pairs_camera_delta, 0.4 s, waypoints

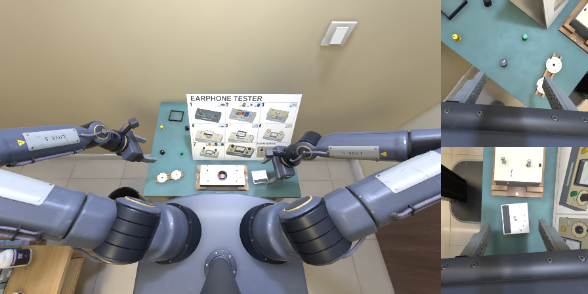R 182 99 739, -37 46 81, -13 -88 45, 75. L -286 12 734, 35 21 91, 54 75 -38, 91. Base. Head 0 63. Camera 1563, 0 -45 -89

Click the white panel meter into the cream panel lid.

R: position x=-14 y=+23 z=+43 | L: position x=+0 y=+0 z=+0 | base forward=+0 left=+0 turn_left=+0.0
